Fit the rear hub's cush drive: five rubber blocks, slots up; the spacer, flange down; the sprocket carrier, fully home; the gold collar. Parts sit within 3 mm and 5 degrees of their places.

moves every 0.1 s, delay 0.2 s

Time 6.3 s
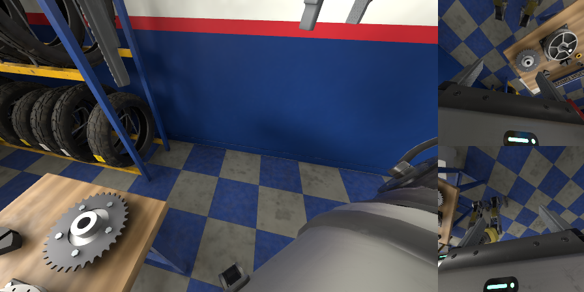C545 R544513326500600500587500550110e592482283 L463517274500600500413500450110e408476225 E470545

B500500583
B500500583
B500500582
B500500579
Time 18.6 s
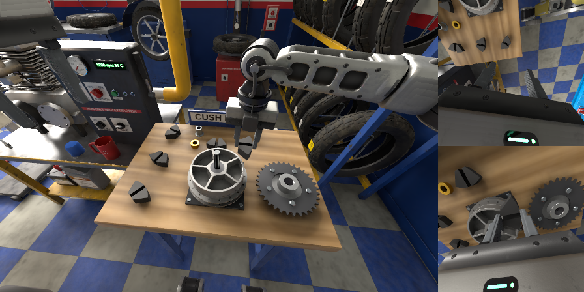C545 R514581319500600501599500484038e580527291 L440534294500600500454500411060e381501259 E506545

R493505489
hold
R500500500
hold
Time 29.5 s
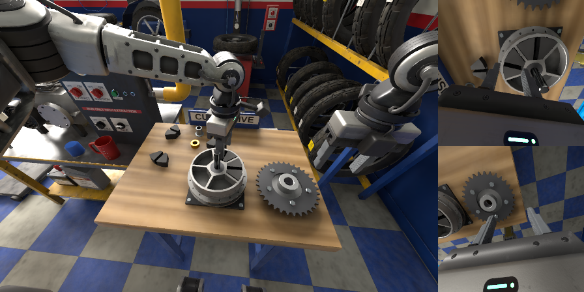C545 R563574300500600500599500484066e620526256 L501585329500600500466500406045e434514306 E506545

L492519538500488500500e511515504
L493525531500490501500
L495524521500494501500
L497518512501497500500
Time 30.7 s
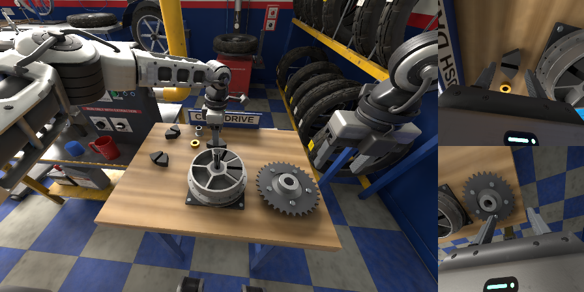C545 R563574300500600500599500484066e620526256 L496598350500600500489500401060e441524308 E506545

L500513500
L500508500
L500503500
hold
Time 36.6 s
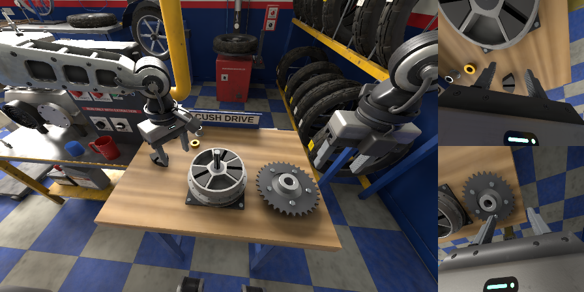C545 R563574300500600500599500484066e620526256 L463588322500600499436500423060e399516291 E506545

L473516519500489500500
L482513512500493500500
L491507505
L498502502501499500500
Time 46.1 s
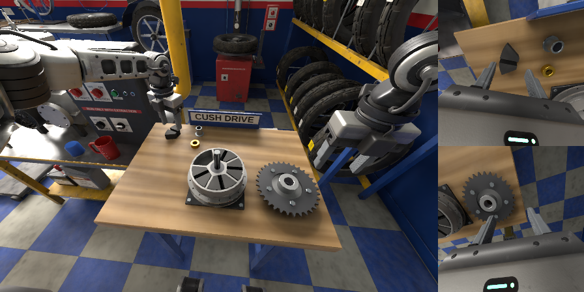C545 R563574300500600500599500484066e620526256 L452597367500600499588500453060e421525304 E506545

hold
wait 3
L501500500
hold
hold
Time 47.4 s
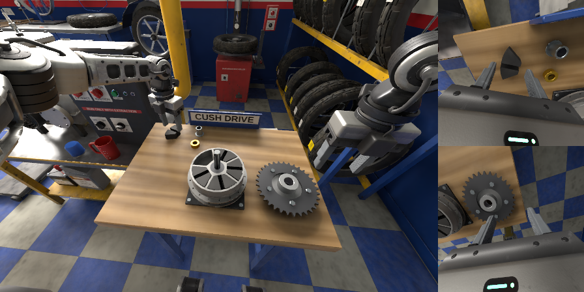C545 R563574300500600500599500484066e620526256 L452600367500600500589500454060e422527305 E506545

hold
hold
L500500500501500500468
hold
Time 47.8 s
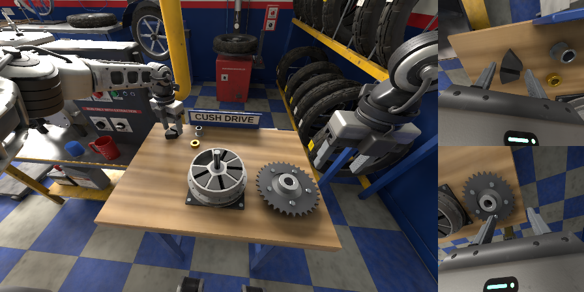C545 R563574300500600500599500484066e620526256 L452603367500600500589500454060e422528305 E506545

L500500500500500500500
hold
hold
hold
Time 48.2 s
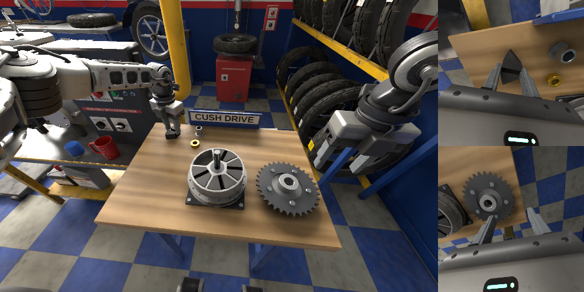C545 R563574300500600500599500484066e620526256 L452603367500600500589500454039e422528305 E506545

L503490497500501500500
L506481492
L514476480500503500500
L523477468500505500500
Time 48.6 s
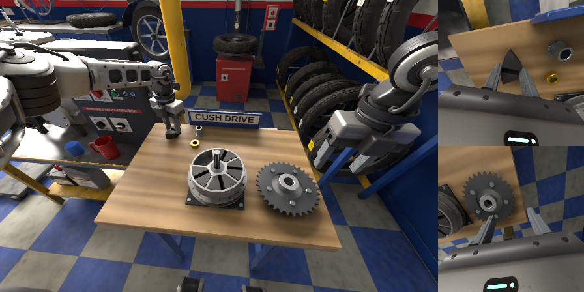C545 R563574300500600500599500484066e620526256 L453599366500600500588500453038e420525304 E506545

L529478462500506500500
L530479461499506500500
L530479460499506500500e498479494
L530479460499505500500e500479494
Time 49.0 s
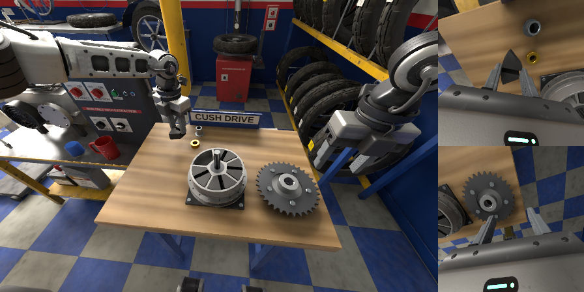C545 R563574300500600500599500484066e620526256 L465590351500600501584501446038e416517301 E506545

L530479460499506500500e504481496
L531482460499506500500
L531490460500506500500
L529499462500505500500
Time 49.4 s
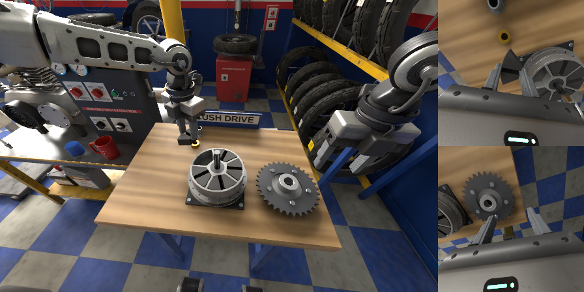C545 R563574300500600500599500484066e620526256 L478581334500600500579501439038e417508299 E506545

L523505470500505500500
L515507480499503500500
L507505490
hold
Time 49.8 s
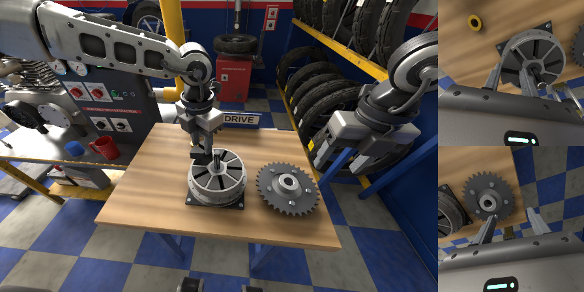C545 R563574300500600500599500484066e620526256 L487582321499600500575501434038e422507300 E506545

L500500500
hold
L500500500
L500502500
L500505500
L500506501501500499500
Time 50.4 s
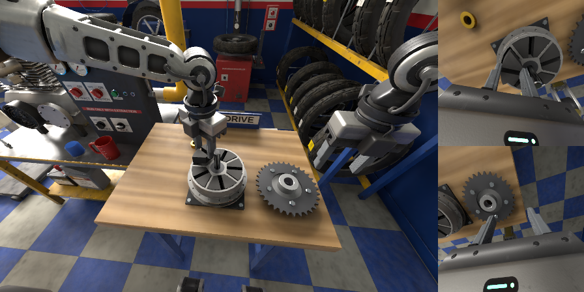C545 R563574300500600500599500484066e620526256 L488583320499600500575500434038e422507301 E506545

L500506501
L500505500
L500506500
L500507500499500500500
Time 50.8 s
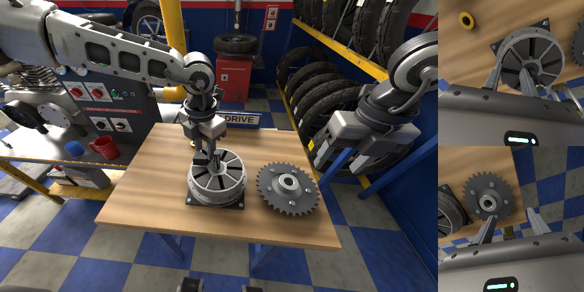C545 R563574300500600500599500484066e620526256 L488585320500600501575500434038e422508301 E506545

L500507500
L500505500
L500505500
L500505500
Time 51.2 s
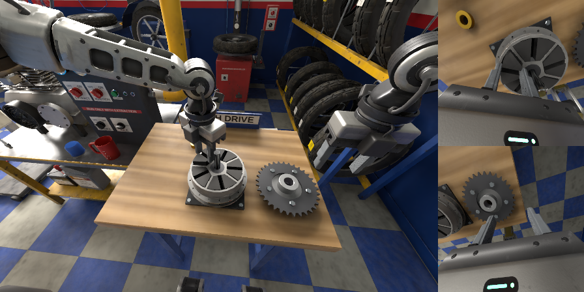C545 R563574300500600500599500484066e620526256 L488588320500600500575500434038e422510301 E506545

hold
L501501500
hold
hold
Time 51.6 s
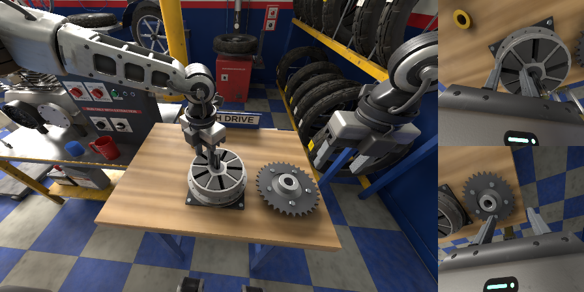C545 R563574300500600500599500484066e620526256 L488590320500600500575500434038e423510302 E506545

L500500500500500500510
L500500500500500500507
hold
hold
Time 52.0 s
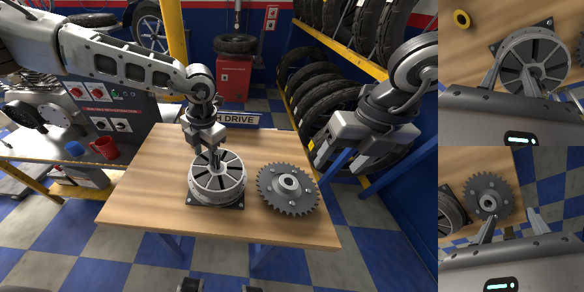C545 R563574300500600500599500484066e620526256 L488590320500600500575500434045e423510302 E506545

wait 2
L500490502
L498482508
L495486525
L492496542500499500500e504504502
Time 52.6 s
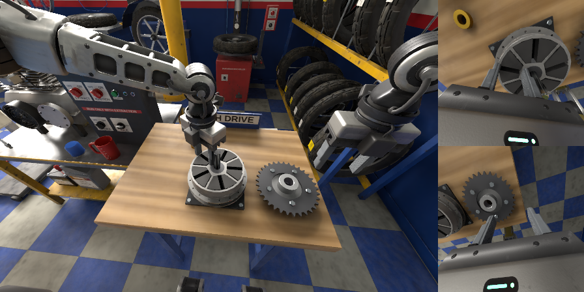C545 R563574300500600500599500484066e620526256 L488587321500600500575500434045e422509301 E506545

L490504551
L489507552
L489511551500499500500
L490514551
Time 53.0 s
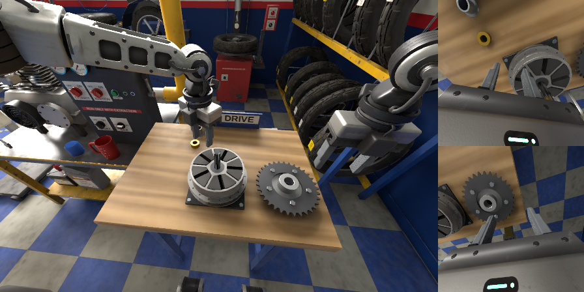C545 R563574300500600500599500484066e620526256 L484585339500600500576500435045e425513303 E506545

L490516550
L491516547
L493514536501499500500
L496512523
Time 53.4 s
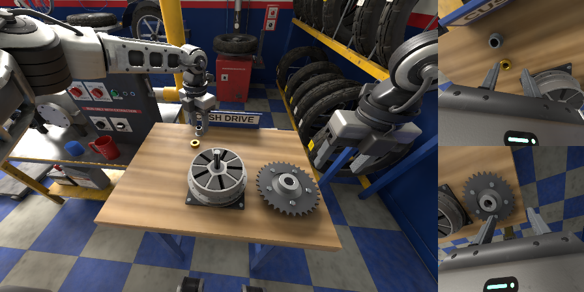C545 R563574300500600500599500484066e620526256 L479591360500600499577499436045e435523307 E506545

L498507511
hold
L500501501
hold
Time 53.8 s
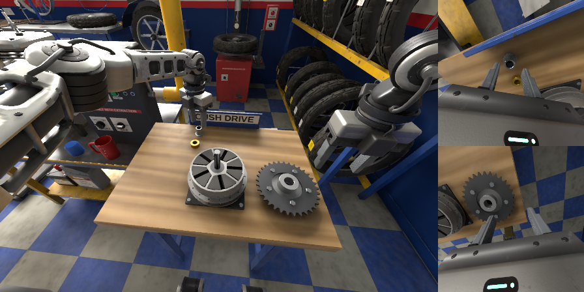C545 R563574300500600500599500484066e620526256 L478595368500600500577500436045e441527308 E506545

hold
L500508501
L499517502
L499521501
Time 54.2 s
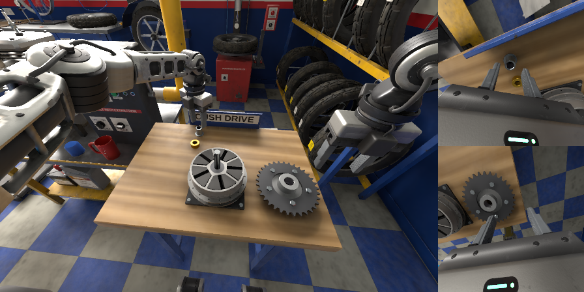C545 R563574300500600500599500484066e620526256 L478595369500600500577500436045e441528308 E506545

L500519500
L500511500
hold
hold
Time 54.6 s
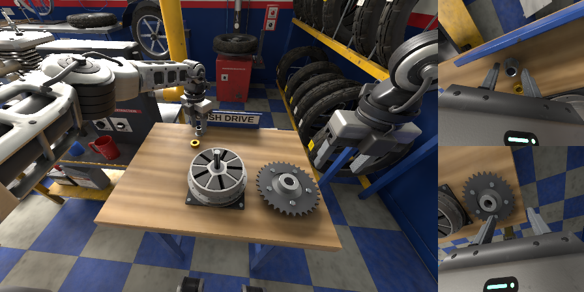C545 R563574300500600500599500484066e620526256 L478604369500600500577500436045e442532308 E506545

L500500500500500500465
hold
hold
hold
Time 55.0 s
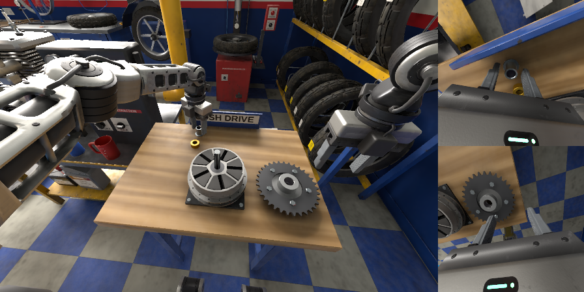C545 R563574300500600500599500484066e620526256 L478604369500600500577500436024e442533308 E506545

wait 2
L501491498
L502481493
L506474481
L510472469
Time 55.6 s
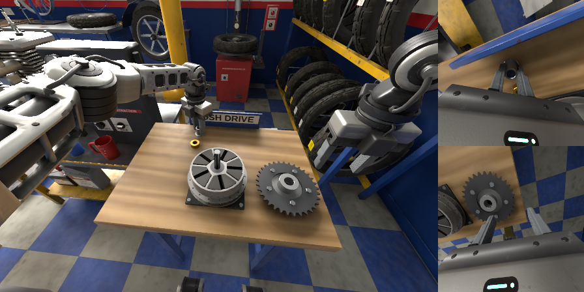C545 R563574300500600500599500484066e620526255 L478601368500600500577500436024e440530308 E506545

L513471462e479467494
L513471460
L513472459
L514472459
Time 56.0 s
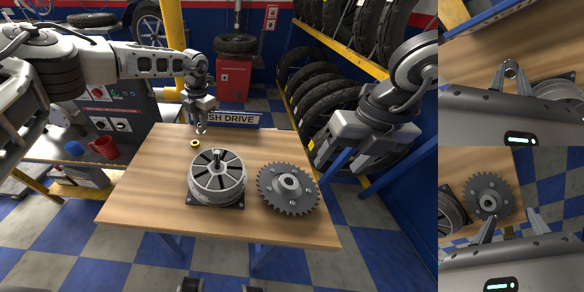C545 R563574300500600500599500484066e620526256 L482590355500600501577500436024e431517306 E506545

L514472459
L514472459
L514472459
L514473459
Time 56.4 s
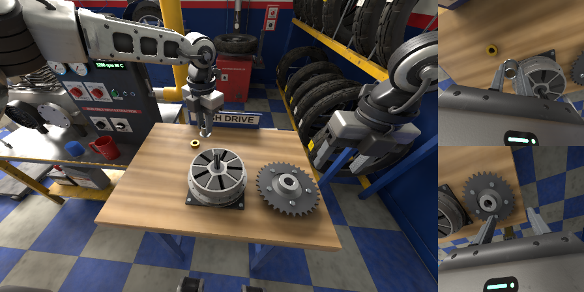C545 R563574300500600500599500484066e620526256 L488578338500600501577500436024e427507302 E506545

L514478459
L513485460
L511494468e505488495
L508501478
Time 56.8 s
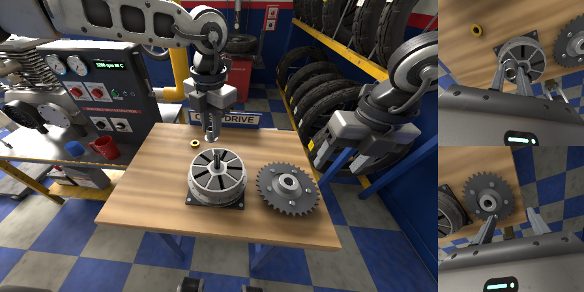C545 R563574300500600500599500484066e620526256 L494568320500600500577500436024e426500299 E506545

L504503489
hold
L500500500
hold
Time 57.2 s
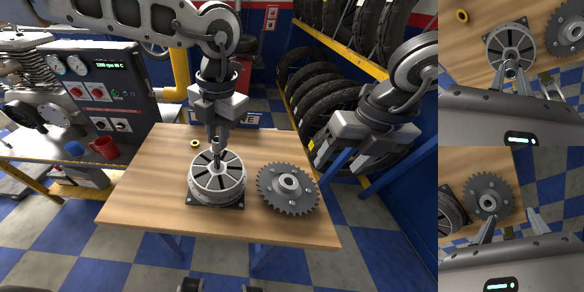C545 R563574300500600500599500484066e620526256 L497568312500600500577500436024e428498298 E506545

L500501500
L500504501
L500507501
L500509500
L500511500
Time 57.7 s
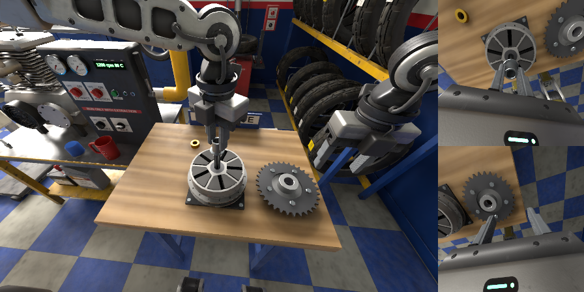C545 R563574300500600500599500484066e620526256 L497569313500600500577500436024e428498298 E506545

L500517500
L500522500
L500525500
L500525500
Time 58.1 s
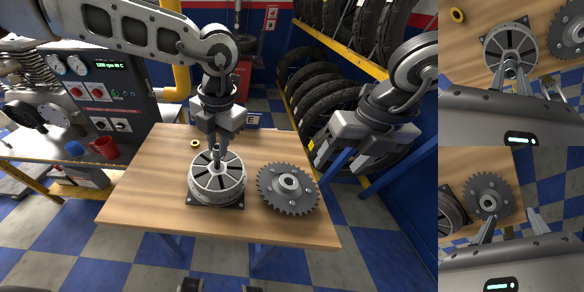C545 R563574300500600500599500484066e620526256 L497576312500600500577500436024e429501300 E506545

L500520500
L500514500
L500507500
hold
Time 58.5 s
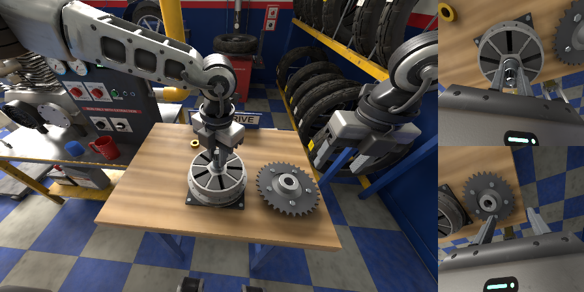C545 R563574300500600500599500484066e620526256 L497585312500600500577500436024e430506302 E506545

hold
L500501500500500500510
L500501500500500500509
hold
hold
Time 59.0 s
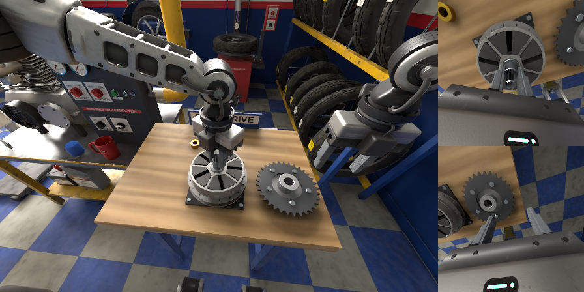C545 R563574300500600500599500484066e620526256 L497585312500600500577500436033e430506302 E506545

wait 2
R497493501 L500488500
R492490502 L499475500
R482506505 L494461500
R473527508 L486456500500500501519e484479486
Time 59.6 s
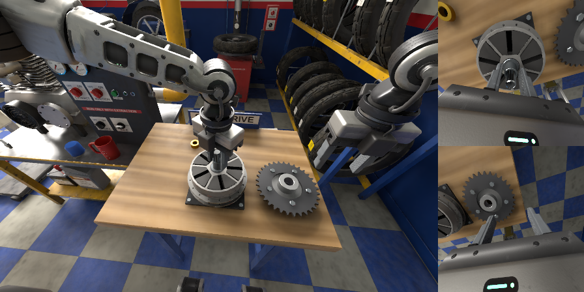C545 R563572300500600500599500484066e619525257 L497582312500600500577500436033e429504301 E506545

R469538509 L470466501e469484483
R470538509 L454483501e456496482
R477531507 L445498501e449506480
R486522504 L443506501e450512478
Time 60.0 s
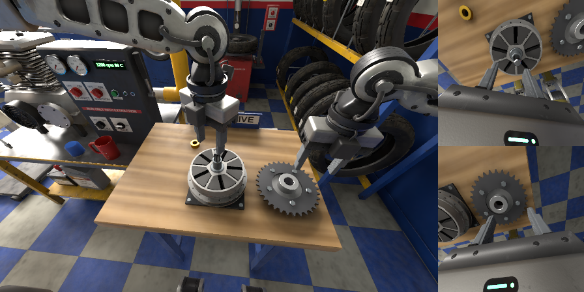C545 R551583303501600500599499484066e612530268 L488567313500600500577500436052e416498294 E506545

R495511501 L444509500e452515476
L445510501e455517473
R500500500 L446510501500500500500e459519471
L449510501e463520470
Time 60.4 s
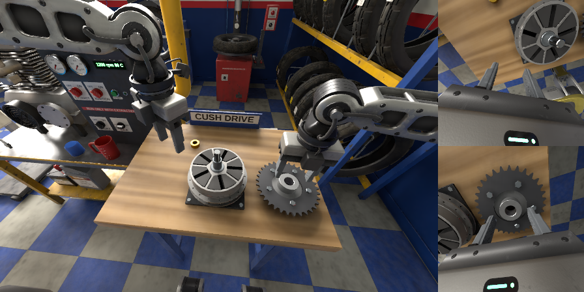C545 R546591305501600500599499483066e610533271 L464569313500600500577500436052e396504284 E506545

L459507500
L472505500
L486502500
R500500500 L496501500
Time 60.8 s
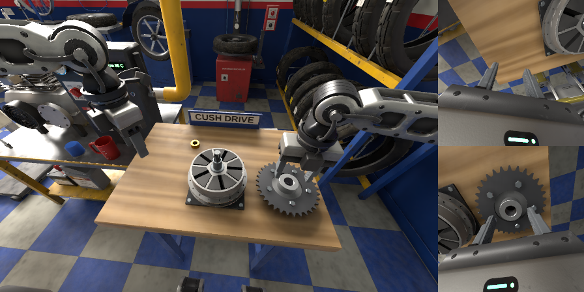C545 R547591305500600500599500484066e610533271 L444573313500600500577500436052e383512273 E506545

hold
hold
R500509500
R499518500500500501500
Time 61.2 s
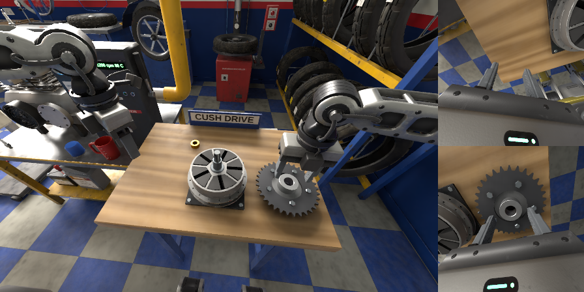C545 R546591305500600500599500484066e610533271 L442574313500600500577500436052e383512272 E506545

R499522500
R500520499
R500512500
hold
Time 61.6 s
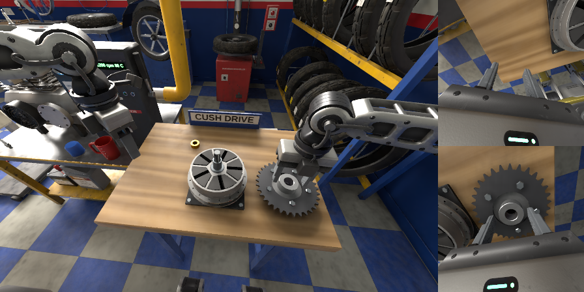C545 R546598304500600500599500484066e610536271 L442574313500600500577500436052e383512272 E506545

R500500500
R500500500500500500471
hold
hold
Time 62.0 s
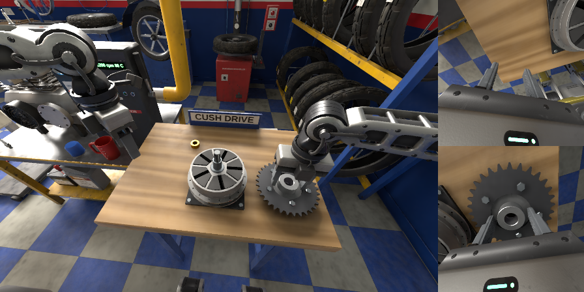C545 R546600304500600500599500484066e610537271 L442574313500600500577500436052e383512272 E506545

R500500500
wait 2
R498490500500501500500e499491502
R496478501
R488464503501502500500
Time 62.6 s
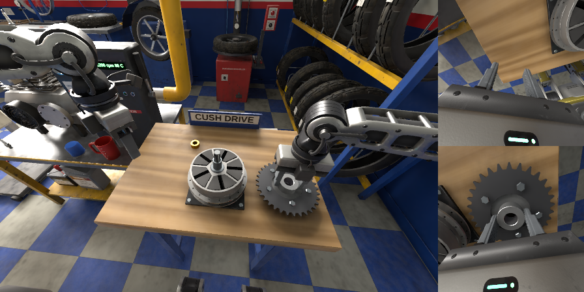C545 R546600304500600500599500483052e610536271 L442574313500600500577500436052e383513272 E506545

R481454503501504500500
R476452504500505500500
R475455504500505500500
R473459504501505500500
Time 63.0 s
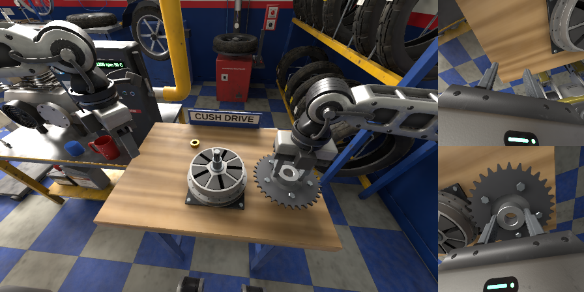C545 R541585305500600500598500479052e605528276 L442573313500600500577500436052e383512272 E506545

R470461505501506500500
R468463505500506500500
R466465505500506501500
R463471505501507501500
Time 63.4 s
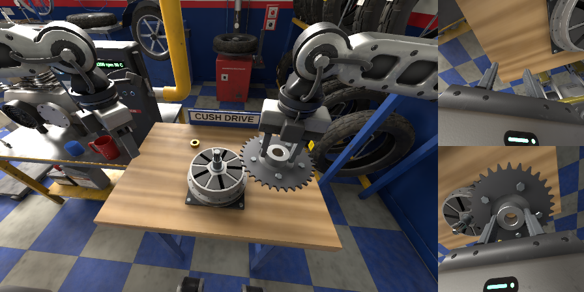C545 R528569307500600500596500470052e594520283 L442573313500600500577500436052e383512272 E506545

R460478506501508500500
R457489506500509500500e459488515
R456500506500509500500e461494513
R464512505501507500500e469502510
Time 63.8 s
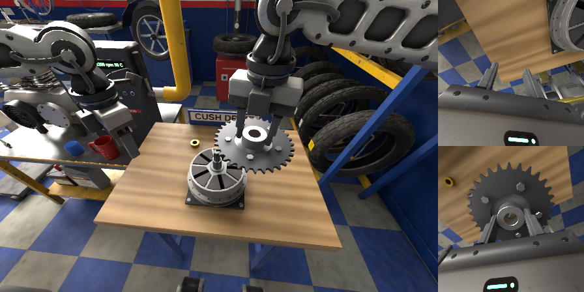C545 R512559310500600500592500460052e578514290 L442573313500600500577500436052e383512272 E506545

R475521504500505500500e479508507 L500500500
R486524503500503501500e488511505
R492523501e493511504
R496520500500501500500e496511503
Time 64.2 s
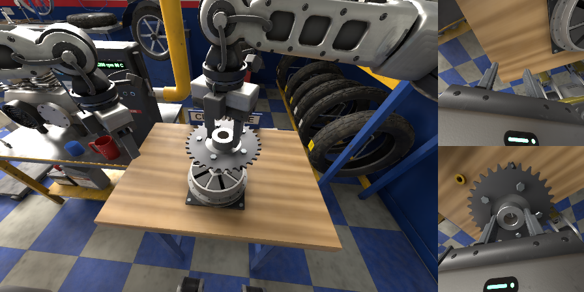C545 R499566312500600500587500451052e568517293 L442573313500600500577500436052e383512272 E506545

R498516500e497508502
R500508500e499505501
Re501500500
hold
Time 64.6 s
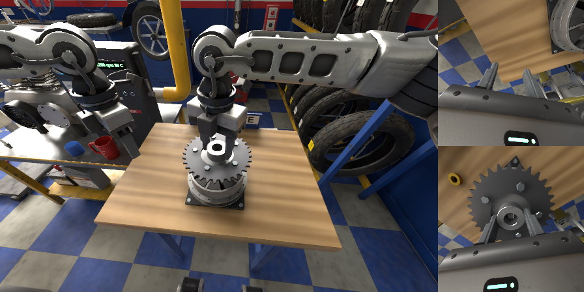C545 R497576312500600499587500450052e567521294 L442573313500600500577500436052e383512272 E506545

R500496500
R500497500
R500499500501500500500
R500501499
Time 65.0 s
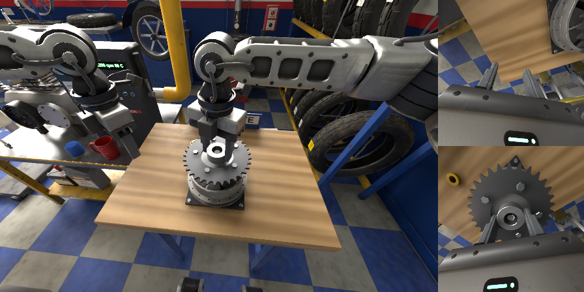C545 R497576312500600499587500450052e567522294 L442574313500600500577500436052e383512272 E506545

R500502499
R500502500
R500502500
R500502500
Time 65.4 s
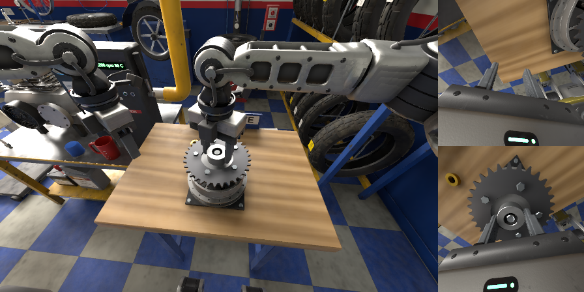C545 R497578312500600500587500450052e567523294 L442574313500600500577500436052e383512272 E506545

R500503499
R500503499
R500502500
R500501500
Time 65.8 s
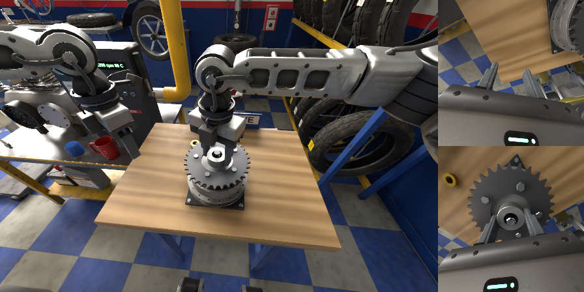C545 R497581312500600500587500450052e567524294 L442574313500600500577500436052e383512272 E506545

R500502500
R500502499
R500502500
R500502500
